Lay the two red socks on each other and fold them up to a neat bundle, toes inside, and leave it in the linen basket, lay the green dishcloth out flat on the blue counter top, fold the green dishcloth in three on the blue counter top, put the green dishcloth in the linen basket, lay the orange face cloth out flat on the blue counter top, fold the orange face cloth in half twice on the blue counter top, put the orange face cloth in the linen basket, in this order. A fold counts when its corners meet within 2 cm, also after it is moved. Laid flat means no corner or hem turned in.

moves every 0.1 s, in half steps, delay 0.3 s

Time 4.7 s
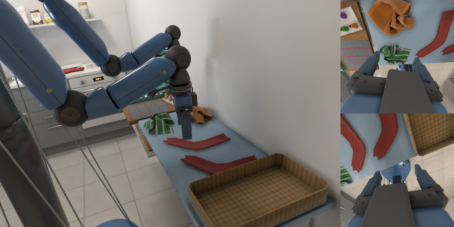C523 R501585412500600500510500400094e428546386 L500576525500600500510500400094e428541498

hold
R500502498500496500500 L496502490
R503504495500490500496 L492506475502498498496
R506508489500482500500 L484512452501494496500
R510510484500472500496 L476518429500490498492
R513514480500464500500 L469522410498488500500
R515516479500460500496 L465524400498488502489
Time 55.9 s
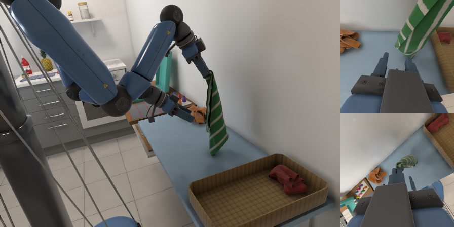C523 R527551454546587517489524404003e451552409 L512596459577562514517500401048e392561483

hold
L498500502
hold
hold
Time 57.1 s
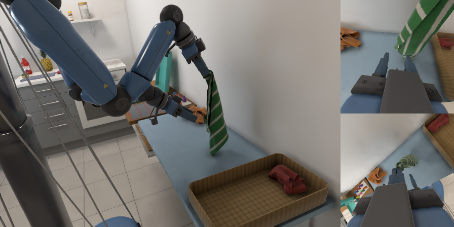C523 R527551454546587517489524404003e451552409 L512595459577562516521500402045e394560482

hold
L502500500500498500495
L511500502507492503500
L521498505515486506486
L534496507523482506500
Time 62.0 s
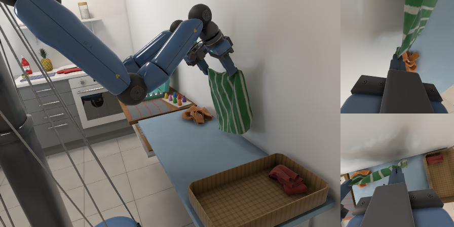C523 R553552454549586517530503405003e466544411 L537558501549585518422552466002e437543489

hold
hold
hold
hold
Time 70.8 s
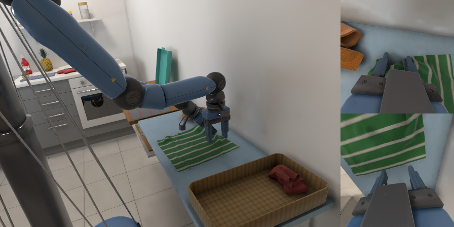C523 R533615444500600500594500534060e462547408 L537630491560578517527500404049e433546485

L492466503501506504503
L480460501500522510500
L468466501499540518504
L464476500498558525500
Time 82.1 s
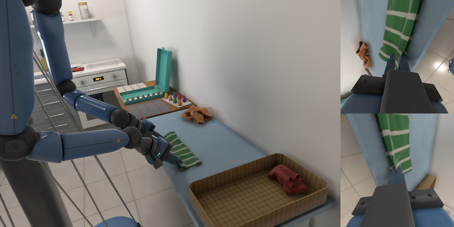C523 R493629430564571529565430530016e396557368 L475629474564571529435570471016e371560493

R491502495497500505500 L491502495497500505500
R480500491494500513500 L480502491494500513500
R476492488490500526500 L474492488488500526500
R478482489484500537503 L476480490484498537503
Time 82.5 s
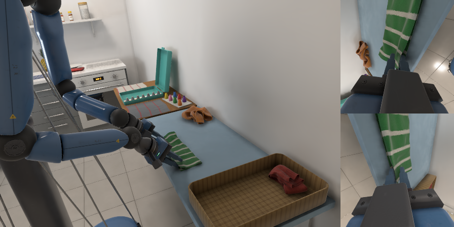C523 R493629430564571529565430530016e396557368 L474629474564571529435570470016e370560493

R491470497478500548500 L491470495480498548500
R509462505475500555516 L509464503475500555517
R535470517477500555500 L537470514474502553500
R555482525478500550508 L557482523478502550510
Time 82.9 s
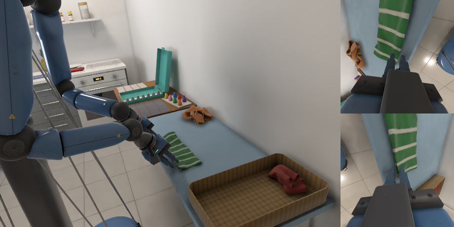C523 R488626428546586521578449536017e399558372 L469626472545586522422550464016e373561491

R555488523481500542500 L555490525482500539500
R541492518486500529500 L542492519488498528500
R520494509492500515500 L520494511494500515500
L505494503499500504500
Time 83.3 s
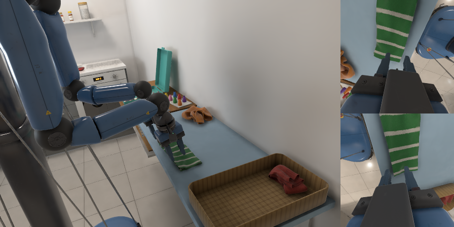C523 R496621432510599505590489542041e424561389 L477621475510599504409510459040e395560485

L496496499
hold
hold
R504502501
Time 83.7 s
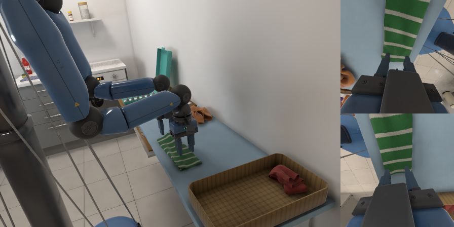C523 R500620433500600500591501542041e431560393 L482620478499600500409499458040e402559485

hold
hold
hold
hold
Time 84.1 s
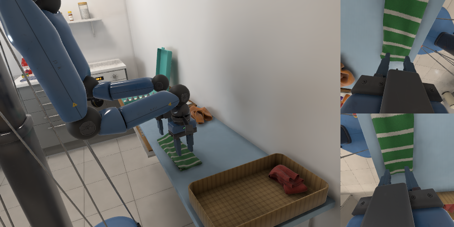C523 R500620433500600500591500542041e431560393 L481620477500600500409500458040e402559485

L500498500
hold
hold
hold
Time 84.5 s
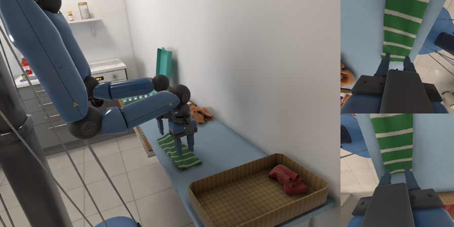C523 R500620433500600500591500542041e431560393 L481620477500600500409500458040e402559485

R487504494503502493513 L489504498503502493513
R473512486508504485540 L477512494506502485540
R458520479510504476500 L460520490510504476540
R449524472511506470540 L451524488513506469540
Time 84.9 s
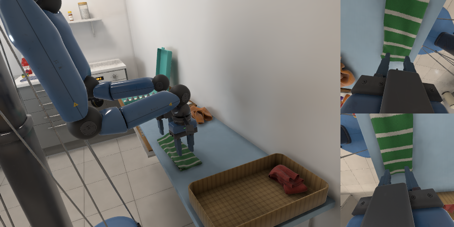C523 R500620433501600500591499542041e429560392 L482620477500600500409501458040e400559485

R455520475512504474540 L458520491512506474540
R469512483509502480540 L472514492507504481536
R489506492504502489527 L487508496
R500504500
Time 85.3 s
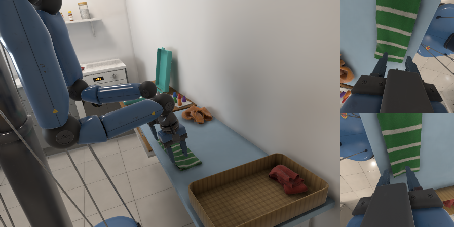C523 R490625428519598507591480537060e410561380 L473625475519598508410520463065e382561487

L504502501500500500500
hold
hold
R498498498
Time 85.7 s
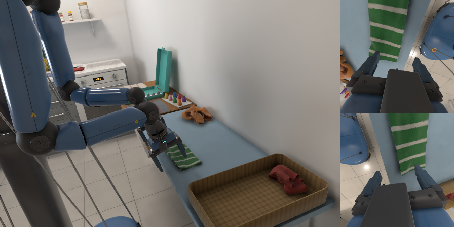C523 R488626427526596510589472536094e406560377 L470626475525596510411527464094e379561488

hold
hold
R502510500 L500508500
R500522500 L500520500
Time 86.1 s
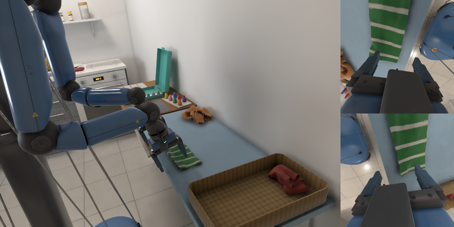C523 R488626427526596510589472536094e406560377 L470626475525596510411527464094e379561488

R500532500 L500532500
R498538500 L500538500
R498536500 L498536500
R496530499501500496500 L496530501501500496500
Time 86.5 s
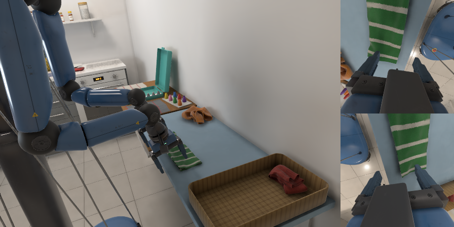C523 R488629427525596510589473536094e407560378 L470629475525596510411527464094e379561488

R484522499506502485500 L486522500506502485500
R467520495508502476500 L469520499510502476500
R456522493511502470500 L459522499513502469500
R452524494513502467500 L455524499513502467500
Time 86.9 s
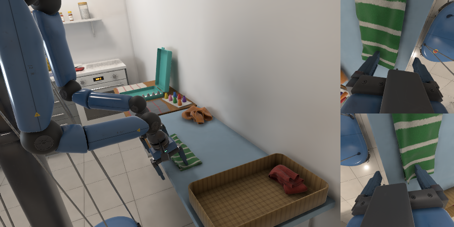C523 R488636427529595511588469535094e405560376 L470636475529595511412531465094e377561488

R456520493511502470500 L460520501511502470500
R461518494510502472500 L466518502510502472500
R469514497510502476500 L472514501508502476500
R480502499507500483500 L482502503507502483500
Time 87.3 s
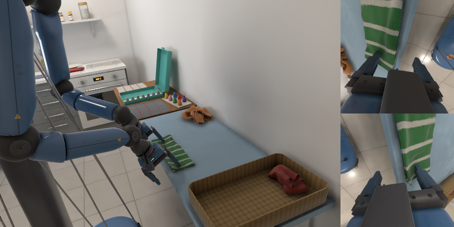C523 R480639426553583519578444529094e397556363 L463639474552583520422556471094e365559496

R496488503506500487493 L497488505504500487493
R522478511506500489500 L518480509502500488500
R539476514504500489478 L530476511504500487478
R534476513503500491500 L528474512505500491500
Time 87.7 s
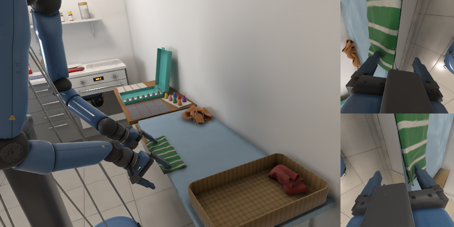C523 R474640426566571524567430525094e400554355 L458640474566571524433570476094e363558501

R522474509501500494475 L519474507503500493480
R509474505 L506476501
R498478498502500500475 L496478499500500500475
R491484497 L491482497
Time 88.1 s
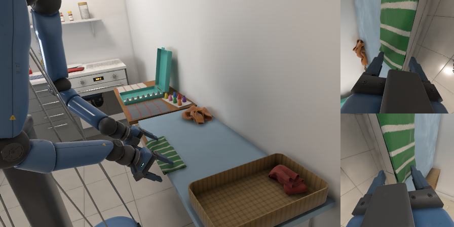C523 R481634428571565526561424522065e398555358 L464634477571565526439576478065e363558499

R493490497500500500484 L493490497500500500483
R500492500 L500494500
R504494501 L504496501
R507496503 L507496503
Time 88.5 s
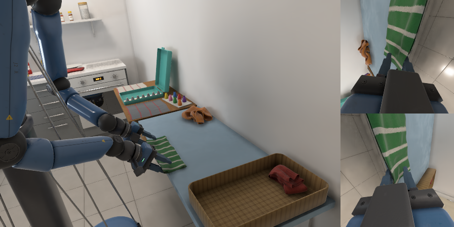C523 R481630428572565527561424522026e397554356 L463630476572565526439576478026e361558501

R507498503500500498478 L509496503500500500478
hold
hold
R500500500
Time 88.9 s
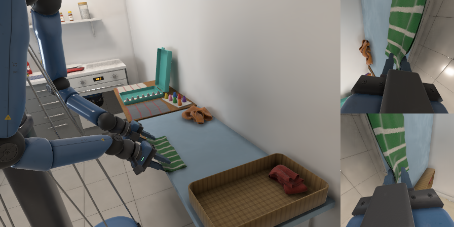C523 R482629429572564526561424522016e397554357 L464629477572565526439576478015e361558500

hold
hold
hold
R507488503499500506500 L506490501499500504500
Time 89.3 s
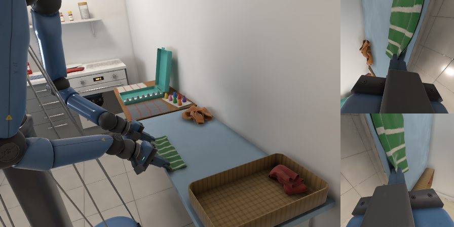C523 R482629429572564526560423522003e397554357 L465629477572564526439576478003e361558500

R515476504496500511500 L513476506496500511500
R526460508493502517500 L524458510493498517500
R534446511492502524500 L534444513492500524500
R532438509490506528500 L542438509492506528500
R525436502490512528500 L549438504492514528500
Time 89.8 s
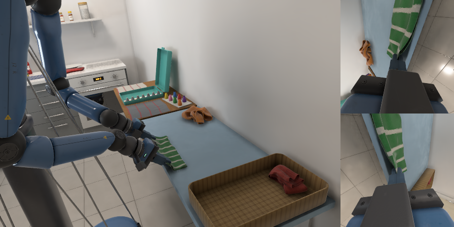C523 R484626429568569524564427524003e396555360 L467626478568569525435572476003e360558498

R506440485494528525500 L557442491494530525500
R482446466496544523500 L563446477496546523500
R467450457497558521500 L567450465497556521500
R460454456499564520500 L567452454501562520500
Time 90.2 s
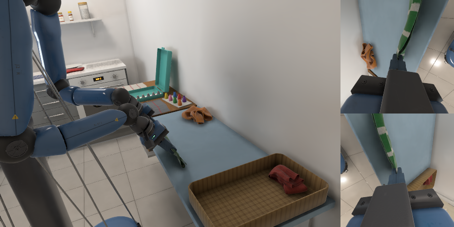C523 R490612430555582515579443522003e399557368 L476612479554582515420557478003e369560490

R459456460501568520500 L568454444503566520500
R458462466503568520500 L569460438505568519500
R461474474507568517500 L568472432507566517500
R466484479509568517500 L563484427509566517500
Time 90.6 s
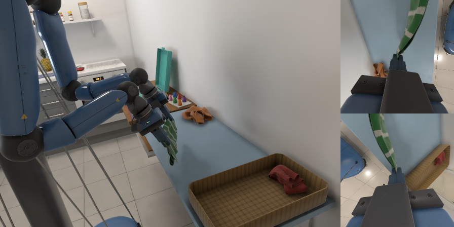C523 R483601421542590494589457485003e403558369 L491601471542590493411543515003e392561485

R469492487511566516500 L558492420510566514500
R472498492512566514500 L553496414512566512500
R477500496514564510500 L547498415514562512500
R482500499515558506500 L539498419514556510500
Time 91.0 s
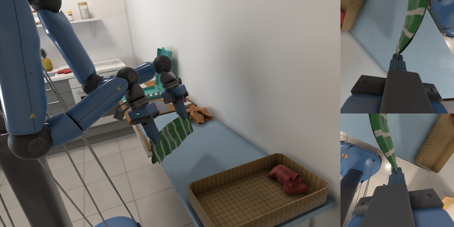C523 R475595416523596482575471440003e406560373 L506596455522596482425529560003e419553479

R488502500515544504500 L528498437511544504500
R494502501510528500500 L516500459506528501500
R496498503506514499500 L505500481502514502500
R498498502502504500500
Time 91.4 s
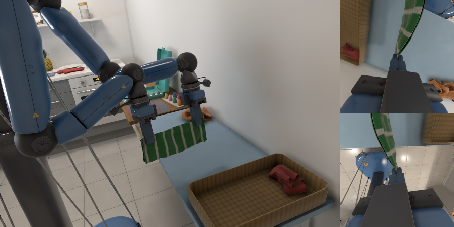C523 R470595416509599486542483411003e406560375 L516595437506599485458516589003e437540469

hold
hold
hold
hold
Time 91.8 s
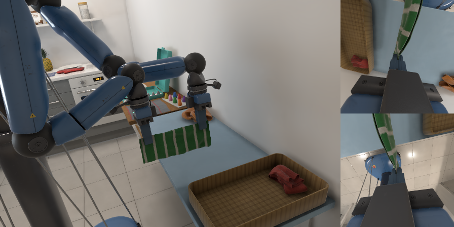C523 R469595416507599489533487407003e405560375 L517595433504599487467514593003e440538467

hold
B501496500
B504488500
B509477500
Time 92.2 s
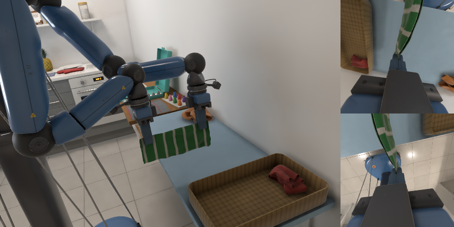C523 R470596416507599489533487407003e405560375 L518596433504599487466514593003e439538467

B513466500
B516456500
B519449500
B521445501
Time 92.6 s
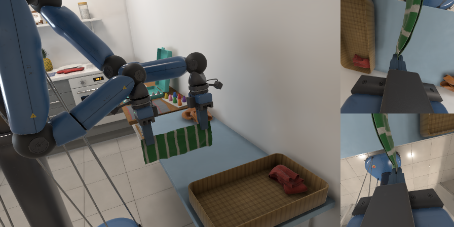C523 R473595411508599488533486407003e411560367 L521595429505599486466515593003e446538460

B522442501
B523441500
B522442500
B521445500
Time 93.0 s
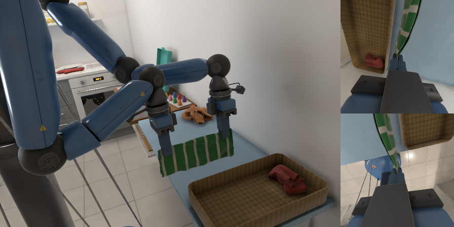C523 R490596391507599489533487407003e428560347 L538596409504599487466514593003e462538440

B519450500
B516457500
B513466500
B509476500
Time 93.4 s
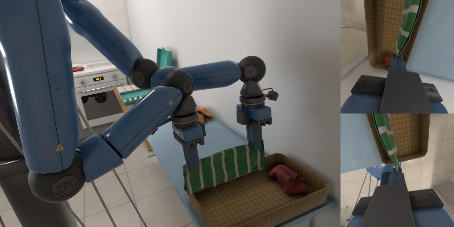C523 R508596371507599489533487407003e446560327 L556596388504599487466514593003e480538420

B505486500
hold
hold
hold
